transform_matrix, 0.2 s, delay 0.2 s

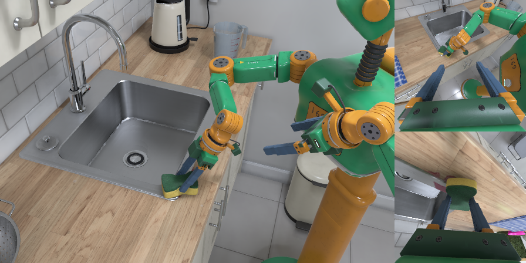R 445 -150 202, 47 -14 -87, 27 96 -1, 41. L 318 55 478, 10 -72 -68, -95 -27 15, 80. Camera 777 496 997, -38 -66 -65, -89 46 5
right matrix: -0.838 0.273 0.473 0.445 0.232 0.962 -0.143 -0.150 -0.494 -0.010 -0.869 0.202; gripper: 0.041
left matrix: 0.299 -0.949 0.099 0.318 -0.632 -0.274 -0.725 0.055 0.715 0.154 -0.682 0.478; gripper: 0.080

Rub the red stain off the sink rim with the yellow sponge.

right matrix: -0.838 0.273 0.472 0.412 0.233 0.962 -0.143 -0.183 -0.493 -0.010 -0.870 0.193; gripper: 0.040
left matrix: 0.298 -0.949 0.100 0.318 -0.632 -0.274 -0.725 0.057 0.716 0.153 -0.682 0.478
